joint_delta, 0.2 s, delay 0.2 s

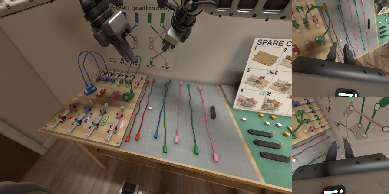R joints 116 11 -104 73 -89 54 -12, 611 38 232, 60 31 -73, 80 -30 53, 21. L joints 117 53 -93 106 -67 75 27, 449 146 232, 25 -40 -88, -51 -83 23, 21. Torso joints 301. Base. Head 13 43. Camera 121 18 379, 71 16 -68, 22 -98 0

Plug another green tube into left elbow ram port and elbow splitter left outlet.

R491584476520495523089500 L507343483489608535731500 B500500500
